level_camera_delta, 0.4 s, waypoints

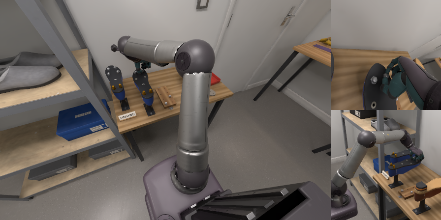R -140 457 645, -1 100 -1, 35 1 94, 5, tips 18 33 106, 19 61 108, 7 44 63, -10 41 57, -22 41 51. Base. Camera 626, 0 79 61, 100 0 0

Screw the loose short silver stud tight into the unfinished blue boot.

R500501499501489498505t500495500i499505499m500499501r500500500l501499500 B500500500
